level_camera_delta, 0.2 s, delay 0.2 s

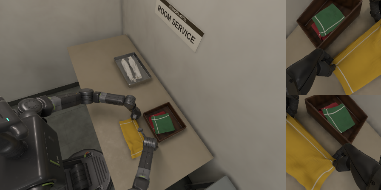R 105 1041 271, -35 92 -17, 74 38 56, 0, tips 8 51 119, 18 53 124, 3 56 126, -12 49 122, -27 52 110. L 1 1041 478, -38 91 -19, -88 -42 -24, 0, tips 15 -51 120, 18 -59 126, 4 -52 124, -13 -50 122, -28 -51 109. Base. Camera 1875, 7 82 56, 100 -8 0

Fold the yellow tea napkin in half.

R501509500499499502500t508503499i502493497m501495497r500504500l500504500 L505509503498500502500t502497498i502512496m500500499r500496500l500496500 B500500500
